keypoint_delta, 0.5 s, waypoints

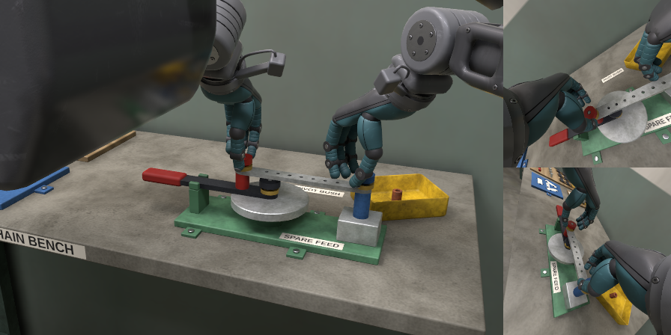R 143 279 662, -1 100 -1, -52 0 85, 26, tips 22 36 122, 20 78 125, 4 74 125, -13 75 121. L -10 276 727, -1 100 0, -24 -1 -97, 37, tips 17 -22 124, 21 -74 125, 4 -74 125, -13 -75 121. Base. Camera 383, 0 38 93, 100 -1 0

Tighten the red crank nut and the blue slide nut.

R511496505509499491494499511t470484499i501496500m500500500 L503499503499499495502499504t498500500m500501500r500500500 B500500500
